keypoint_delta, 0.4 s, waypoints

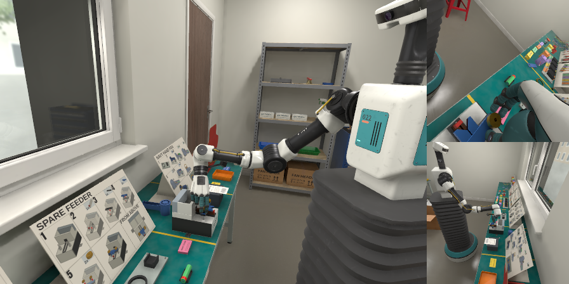R -19 549 892, 0 100 1, 6 1 -100, 28, tips 15 25 124, 25 68 125, 5 68 125, -10 42 57, -22 41 52. Base. Camera 1424, 1 27 96, 100 -4 0

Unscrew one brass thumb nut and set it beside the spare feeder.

R502492500541500490461499506t500496500i499504500m501503500r500499507l500499506 B500500500
